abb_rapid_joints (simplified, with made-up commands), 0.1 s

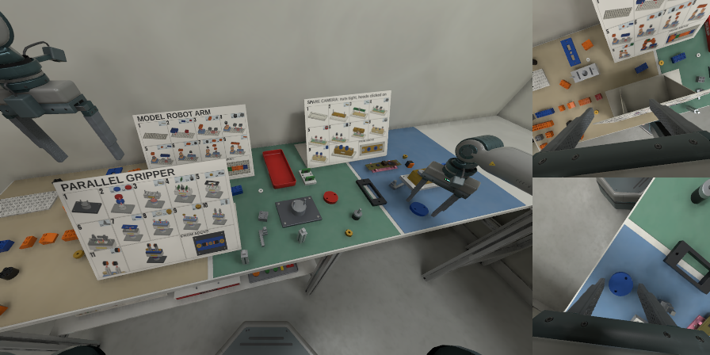R joints 60 72 -66 89 -99 85 -114, 546 -581 30, -1 0 -100, 77 63 0, 76. L joints 112 70 -90 109 -75 107 -134, 499 438 310, 0 0 -100, 6 -100 0, 128. Torso joints 722. Base. Head 0 46. Camera 135 -1 606, 69 0 -72, 0 -100 0
T_ROB_R: MoveAbsJ [59.7,72.4,-66.3,89.3,-98.7,84.7,-113.8], v10, fine, tool0;
T_ROB_R: g_MoveTo 75.6;
T_ROB_L: MoveAbsJ [112.5,69.6,-90.2,109.4,-75.4,106.8,-134.4], v10, fine, tool0;
T_ROB_L: g_MoveTo 128.0;
Set_torso [722.3];
Set_base [0.0,0.0,0.0];
Set_head [0.0,45.9];

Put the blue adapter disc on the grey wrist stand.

T_ROB_R: MoveAbsJ [58.5,72.1,-66.6,88.9,-99.2,83.0,-113.9], v100, fine, tool0;
